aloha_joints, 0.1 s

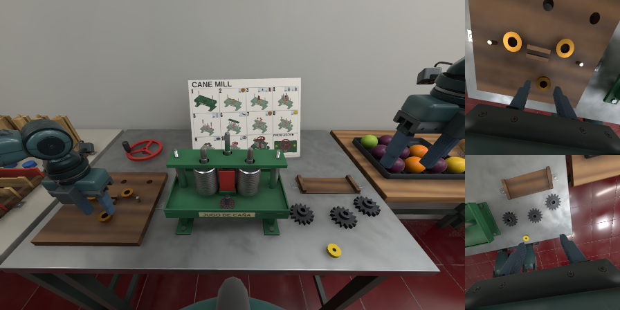R joints 110 70 -85 110 -75 110 -137, 383 -337 211, 0 0 -100, 0 -100 0, 68. L joints 114 72 -120 116 94 -81 41, 390 336 45, -1 0 -100, -1 -100 0, 46. Torso joints 291. Base. Head 0 38. Camera 116 0 432, 79 0 -61, 0 -100 0
[1.985, 1.255, -2.093, 2.020, 1.636, -1.406, 0.719, 0.42, 1.924, 1.228, -1.477, 1.924, -1.301, 1.920, -2.391, 0.62, 0.291, 0.000, 0.000, 0.000, 0.002, 0.660]

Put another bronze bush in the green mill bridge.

[1.991, 1.242, -2.131, 2.015, 1.629, -1.374, 0.723, 0.42, 1.923, 1.228, -1.477, 1.924, -1.301, 1.919, -2.390, 0.62, 0.291, 0.000, 0.000, 0.000, 0.000, 0.660]
